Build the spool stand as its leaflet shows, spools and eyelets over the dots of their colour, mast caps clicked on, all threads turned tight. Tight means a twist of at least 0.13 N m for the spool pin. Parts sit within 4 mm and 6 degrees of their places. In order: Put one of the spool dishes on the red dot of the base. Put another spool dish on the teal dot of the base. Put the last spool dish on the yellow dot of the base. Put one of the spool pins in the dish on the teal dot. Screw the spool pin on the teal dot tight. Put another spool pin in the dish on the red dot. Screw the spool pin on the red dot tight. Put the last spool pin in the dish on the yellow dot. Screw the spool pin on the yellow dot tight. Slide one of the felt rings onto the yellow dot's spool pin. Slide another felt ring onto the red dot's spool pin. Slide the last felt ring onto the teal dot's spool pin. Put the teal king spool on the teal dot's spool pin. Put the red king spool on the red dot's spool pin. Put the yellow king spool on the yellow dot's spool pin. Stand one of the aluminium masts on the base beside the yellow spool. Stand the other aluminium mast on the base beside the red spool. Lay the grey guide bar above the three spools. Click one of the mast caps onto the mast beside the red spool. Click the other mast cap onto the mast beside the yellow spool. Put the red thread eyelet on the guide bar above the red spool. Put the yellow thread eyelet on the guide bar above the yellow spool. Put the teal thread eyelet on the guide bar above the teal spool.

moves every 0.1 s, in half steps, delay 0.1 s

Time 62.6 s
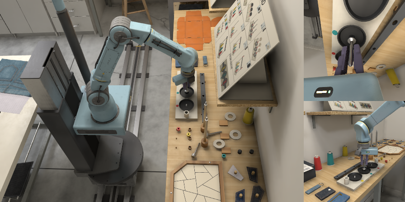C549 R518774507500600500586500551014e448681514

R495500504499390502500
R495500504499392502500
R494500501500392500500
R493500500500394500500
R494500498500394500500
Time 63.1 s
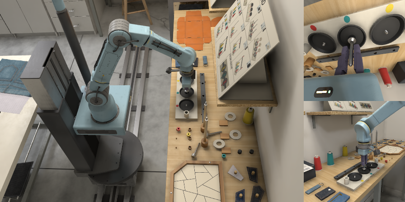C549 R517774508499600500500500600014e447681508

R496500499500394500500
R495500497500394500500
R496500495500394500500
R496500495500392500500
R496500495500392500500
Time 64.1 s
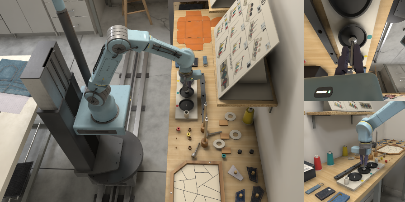C549 R516774506500600500401500490011e446681498

R500500500500500500500
hold
hold
R500500500500518500500
R499500502500550500500
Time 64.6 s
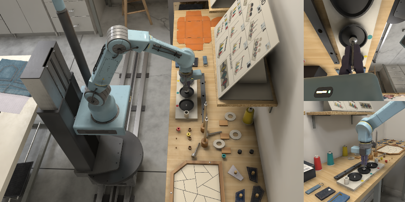C549 R516774506500600500400500491007e446681497

R501500503500580500500
R501500503500596500500
R501502503501604498500
R502502504501606498500
R502502504501606498500
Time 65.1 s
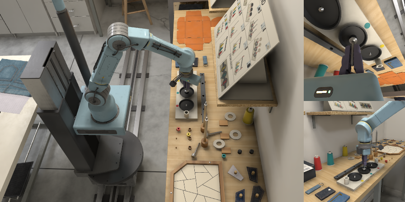C549 R516774507499600500425500567007e446681502

R503502502501606498500
R503502502501606498500
R504502501501608498500
R504502501499608497500
R504502501498606499500
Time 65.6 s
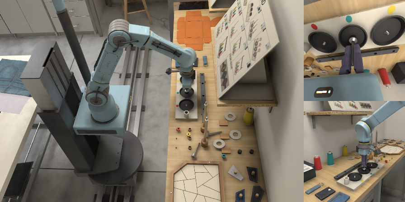C549 R517774507499600500517500599007e447681508

R504502498498608499500
R504502498498610499500
R504502498498612499500
R502502497498612499500
R502502497498614499500
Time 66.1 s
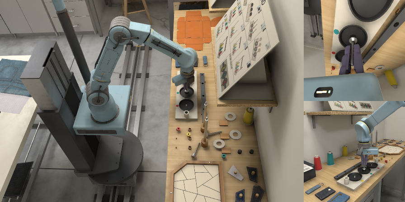C549 R517774507499600500593501536007e447681514

R502502497500612500500
R501502496500612500500
R499502497500612500500
R499502497500614500500
R498502496500612500500
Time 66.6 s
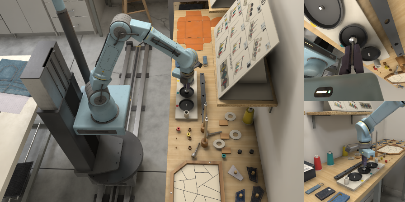C549 R517774506500600500577500436007e448682521

R497502498500612500500
R497502498500612500500
R496502499500608500500
R497502501500586500500
R497502501500556500500
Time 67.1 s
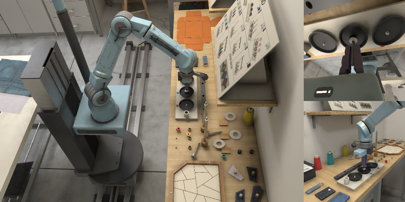C549 R517774506500600500485500401007e448684530

R498502499500528500500
hold
R500502500
hold
R500502500500500500510
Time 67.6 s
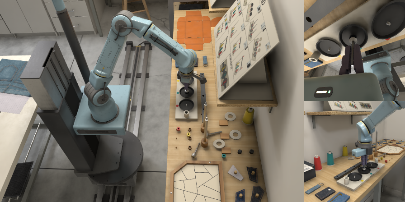C549 R516774506500600500466500406007e448685533

R500502500500500500507
R500502500
hold
R500500500500494500500
R501500498500466500500
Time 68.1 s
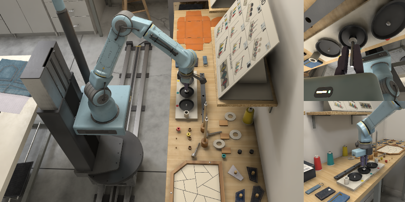C549 R516774506500600500467500406014e449685533

R502498497500434500500
R505498496500410500500
R506500499500394500500
R506500502500388500500
R505500503500388500500
